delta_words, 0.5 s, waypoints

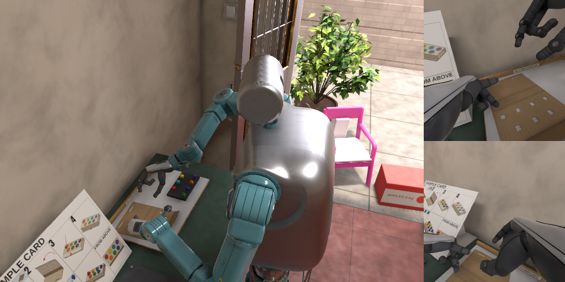R -227 958 1023, -31 81 -49, -95 -24 21, 28, tips 15 17 124, 15 77 125, 6 44 74. L -235 1069 929, 13 87 48, 97 0 -26, 0, tips 52 -87 90, 15 -62 128, 6 -44 74. Base. Camera 1117, 1 58 82, 100 -1 0

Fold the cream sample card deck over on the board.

R right 53 down 92 away 21 tipnear 5 cw 15 tipright 23 open 1t500500500i500500500m500500501 L right 0t479542490i495505498m500500501
